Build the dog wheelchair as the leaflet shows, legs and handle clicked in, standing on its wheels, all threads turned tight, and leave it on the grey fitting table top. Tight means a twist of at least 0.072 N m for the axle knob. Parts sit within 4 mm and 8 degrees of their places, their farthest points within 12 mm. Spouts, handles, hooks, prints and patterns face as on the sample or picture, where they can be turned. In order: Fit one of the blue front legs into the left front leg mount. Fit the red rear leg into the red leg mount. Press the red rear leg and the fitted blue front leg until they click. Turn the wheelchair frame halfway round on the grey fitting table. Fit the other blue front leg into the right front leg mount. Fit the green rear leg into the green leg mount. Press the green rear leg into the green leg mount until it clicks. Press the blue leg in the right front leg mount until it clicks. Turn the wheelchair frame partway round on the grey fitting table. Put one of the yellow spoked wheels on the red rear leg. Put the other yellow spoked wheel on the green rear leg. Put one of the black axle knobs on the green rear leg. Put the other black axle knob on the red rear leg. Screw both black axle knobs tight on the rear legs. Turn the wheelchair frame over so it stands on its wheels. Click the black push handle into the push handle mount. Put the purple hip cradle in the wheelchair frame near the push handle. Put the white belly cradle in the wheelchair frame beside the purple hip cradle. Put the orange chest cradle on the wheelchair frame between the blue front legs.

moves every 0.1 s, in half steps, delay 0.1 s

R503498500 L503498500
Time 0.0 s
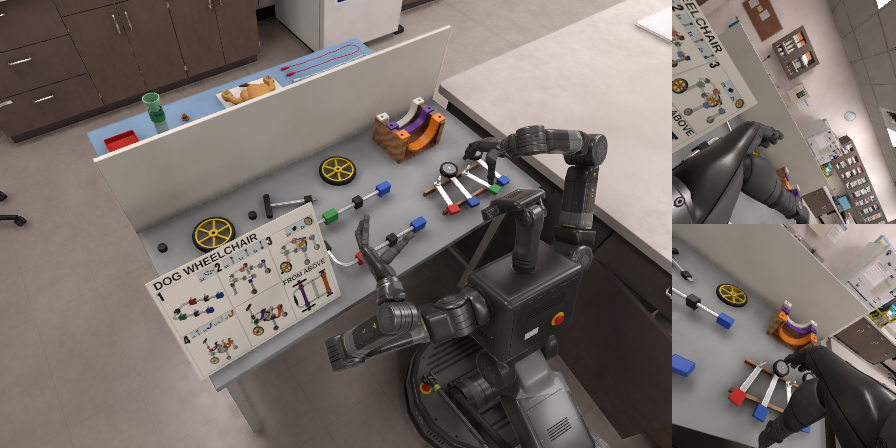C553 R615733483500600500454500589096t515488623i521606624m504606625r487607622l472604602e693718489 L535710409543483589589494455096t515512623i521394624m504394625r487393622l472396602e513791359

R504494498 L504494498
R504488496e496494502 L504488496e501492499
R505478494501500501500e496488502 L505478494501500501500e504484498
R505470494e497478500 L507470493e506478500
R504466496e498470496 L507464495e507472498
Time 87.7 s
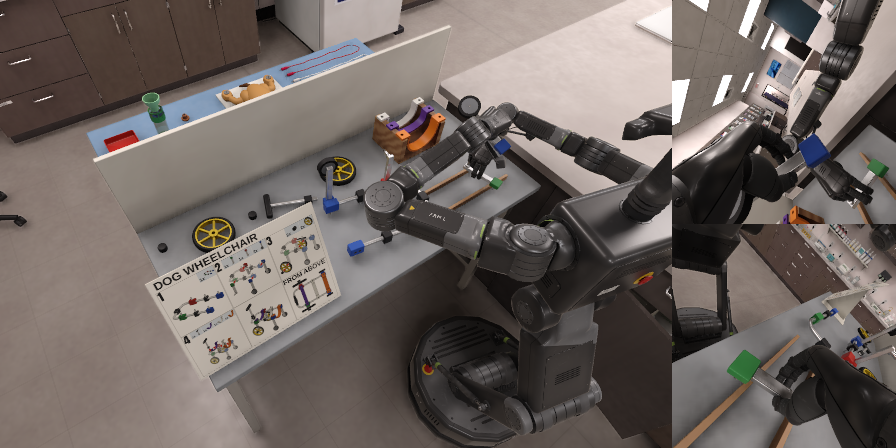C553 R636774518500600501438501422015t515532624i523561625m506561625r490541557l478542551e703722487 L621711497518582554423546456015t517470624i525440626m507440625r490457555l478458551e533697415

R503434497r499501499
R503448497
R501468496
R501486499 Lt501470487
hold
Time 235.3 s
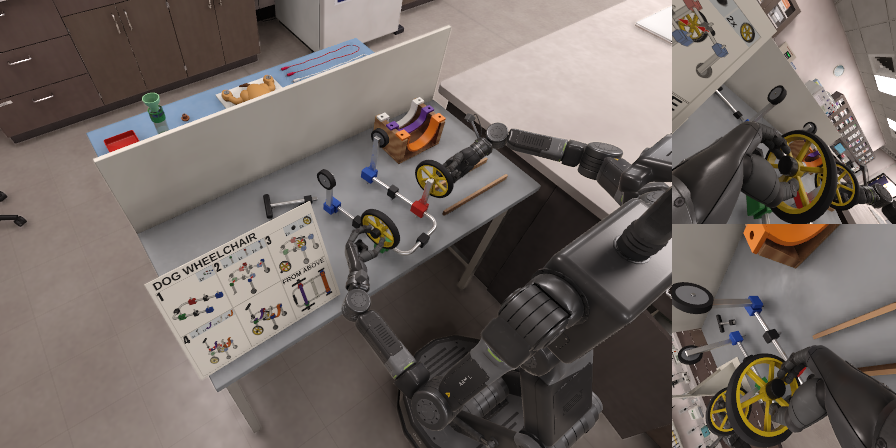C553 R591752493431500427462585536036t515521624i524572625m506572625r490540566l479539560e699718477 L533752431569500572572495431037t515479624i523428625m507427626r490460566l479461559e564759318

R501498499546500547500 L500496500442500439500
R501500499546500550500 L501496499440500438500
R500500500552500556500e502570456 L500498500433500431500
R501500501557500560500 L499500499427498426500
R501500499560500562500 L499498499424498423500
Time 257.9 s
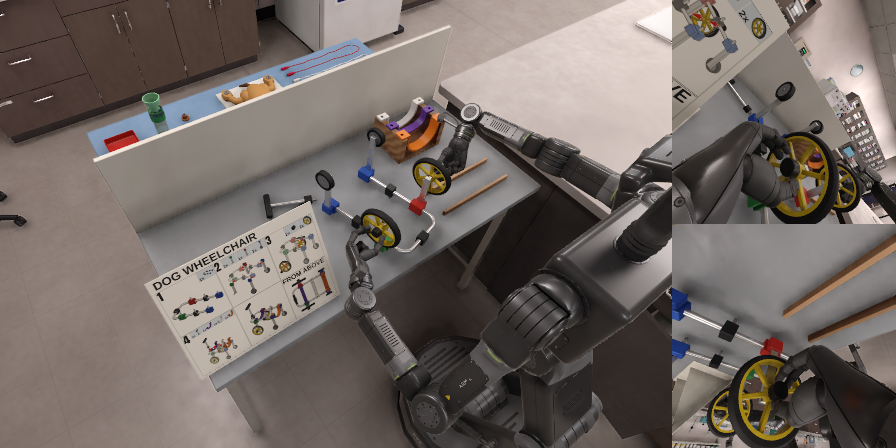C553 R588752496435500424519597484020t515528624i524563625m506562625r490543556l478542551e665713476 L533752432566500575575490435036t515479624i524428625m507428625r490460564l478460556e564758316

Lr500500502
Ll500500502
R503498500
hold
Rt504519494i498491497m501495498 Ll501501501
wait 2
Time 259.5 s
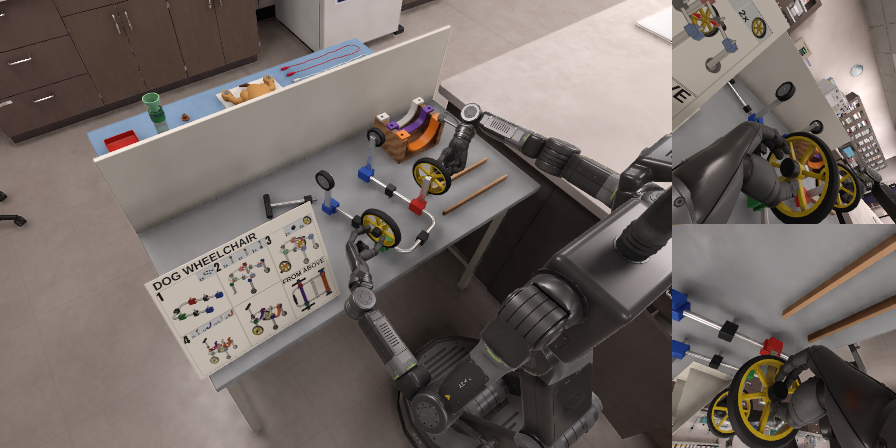C553 R588752496434500425519597484024t515525625i524565626m507564625r490543556l478542551e665714476 L533752432566500575575490435036t515479624i524428625m507428625r490460566l479461560e564758316

Rt500495500i500507500m500508500r500499502l500499501
Rt500494500i500507500m500508500r500498504l501498503
Rt500497500r500496505l501498506
Rm500502500r500498506l500500504
R503498500503500506500t500501500r500500504l500499503 L501498499497500497500
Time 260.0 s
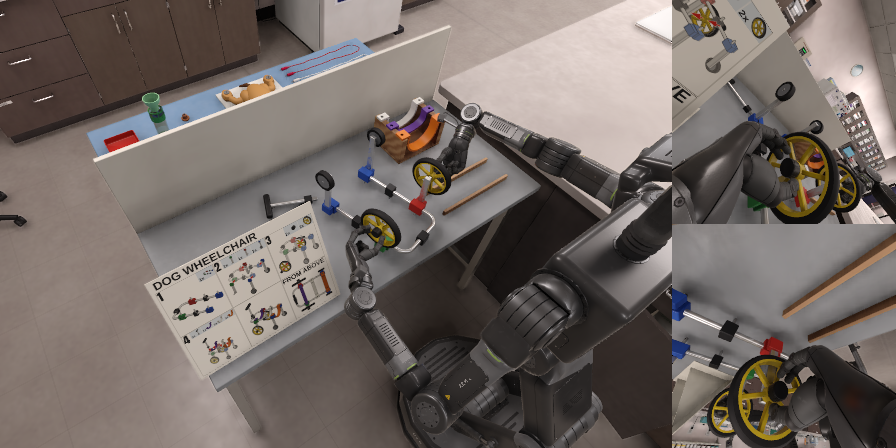C553 R588752496434500425519597483037t515520625i524572625m507572625r490540560l479540555e665714476 L533752432566500575575490435036t515479624i524428625m507428625r490460566l479461560e564758316

R503500500518500522500r500501503l500500502 L503498500490500488500
R503502500536500541500r500500502 L503498500479500476500
R504500498555500561500r500500502l501500502 L503496500467500462500
R503498500567502577500r500500502 L501496499458500454500
R503496500572502584500 L501498499455500451500
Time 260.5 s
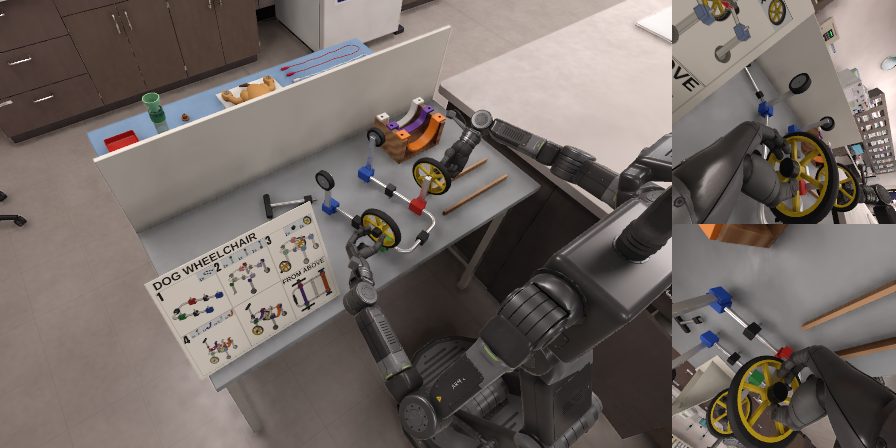C553 R588752496435500424484598514036t515521625i524573625m507572625r490540565l479540558e680721476 L533752432566500575570462439036t515479624i524428625m507428625r490460566l479461560e556752311

R501496499575502584500l500500501e569568457 L501498499454500450500
R501498499573502583500 L500498500454500450500
R503498500572502582500 L500498500457500450500
R501500501569502579500 L500498500458500451500
R500500500569502579500 L500496500458500454500
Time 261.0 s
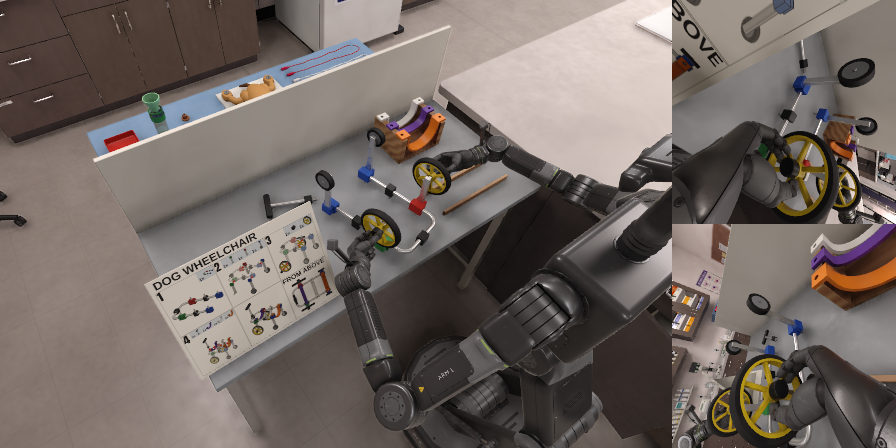C553 R588752496435500424429534561036t515521625i524573625m507572625r490541566l479539560e695740465 L533752432566500575540416464036t515479624i524428625m507428625r490460566l479461560e539738312

R501500499567502577500 L500496500458500454500
R501500499567500575500 L501498499460500455500
R500500500557500562500 L501498499466500463500
R499498501537500542500 L504498501478498477500
R500498500519498520500 L507498501490498488500
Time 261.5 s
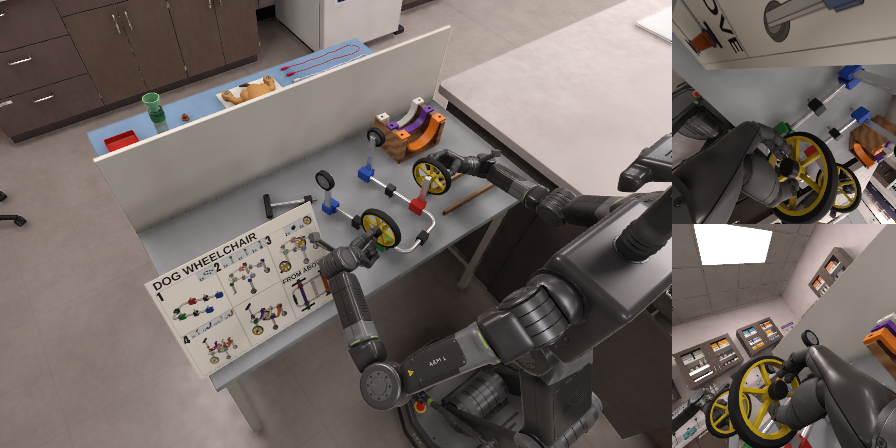C553 R588752496434500425434452558036t515521625i524573625m507572625r490541566l479539560e675747456 L533752432565501576504400497036t515479624i524428625m507428625r490460566l479461560e532733321

R503496500507498507500 L506496500
L504496498
hold
Rt500501500i500499500 Li500501500
Rt500506500i500495500m500495500 Lt500495500i500505500m500505500
hold
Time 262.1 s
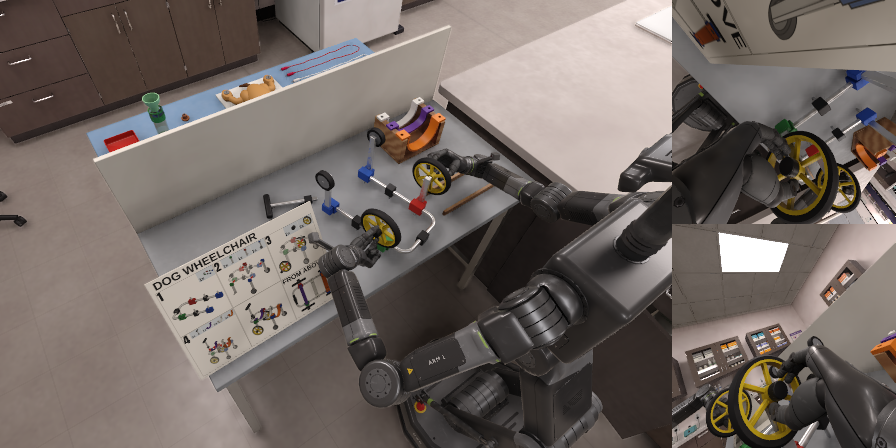C553 R588752497435500424436445554036t515521625i524573625m507572625r490541566l479539560e670743458 L533752432565500576500400500036t515479624i524428625m507428625r490460566l479461560e531733322

Rt500505500i500495500m500495500 Li500505500
Rt500505500i500495500m500495500 Lt500496500i500505500m500505500
Rt500500499i500495500m500495500 Lt500496500i500505500m500505500
R501498499t500499500i500494500m500495500 Lt500496500i500505500
Rt500501500i499498500m500499500 Lt500497499i499502499m500502499
